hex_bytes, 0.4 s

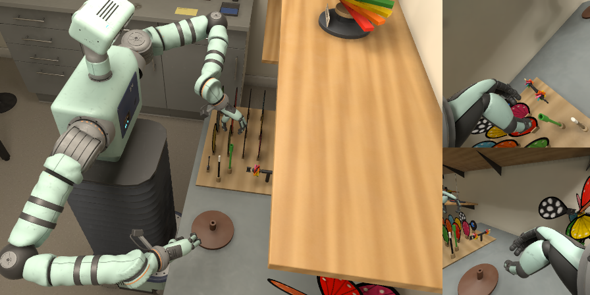R -67 970 493, 14 72 68, 97 -22 4, 19, tips 13 24 103, 20 55 105, 5 55 104. L 76 966 932, 0 100 0, -99 0 14, 39, tips 13 -13 104, 20 -65 105, 5 -65 105. Base. Camera 1994, 3 75 66, 100 -3 0

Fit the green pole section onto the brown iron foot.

7F980A8027F68077DDAEA7FC7E880B7FB81680380181E8047FF806A8A80080080080D800800800800800800800800800800800800
